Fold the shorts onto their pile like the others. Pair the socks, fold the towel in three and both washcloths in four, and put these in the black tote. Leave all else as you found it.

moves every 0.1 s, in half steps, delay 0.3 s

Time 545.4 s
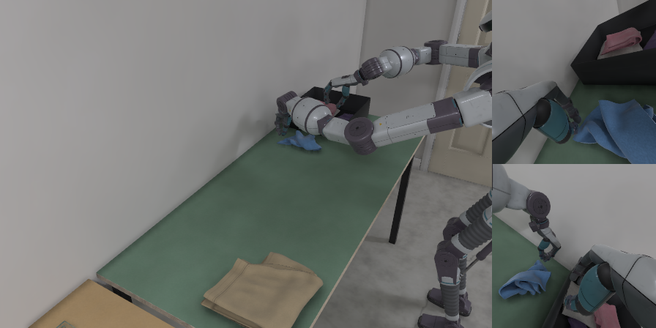C531 R603716748478597510412476541035t522530653i530586655m505586655e738670793 L541754743500600502524502403002t520452651i533430656m503429655e606696621

L513474506500468500500t501502500i498496498
L515482505500468500500
L516492506500468500500m501500500
L516494506500466500500i500501500
L517496508498466501500m501501500
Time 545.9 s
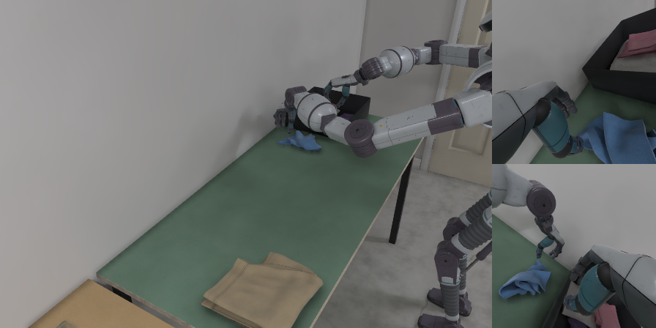C531 R603716748478597510412476541035t522530653i530586655m505586655e738670793 L544747743499600502547502412055t520480652i531404655m504405655e605697617

L517498508498466501500t501499501e504504509
L520500508498468501500i499501500
L519498507500468500500
L520498508500466500500
L520498508499466498500
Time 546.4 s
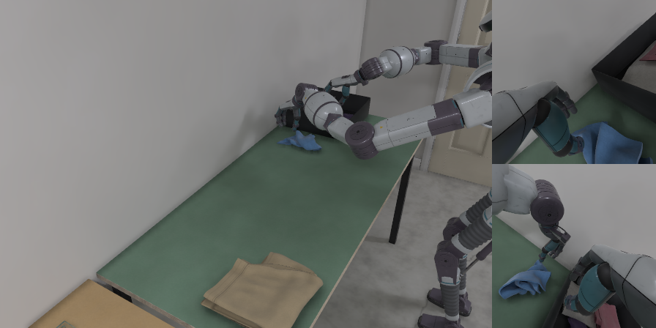C531 R603716748478597510412476541035t522530653i530586655m505586655e738670793 L548746745499600502571502430053t521479653i530405655m506405655e606699617

L523500509497468499500
L521500510498468501500
L522500512498468501500
L521500510498470501500
L517500508498476501500
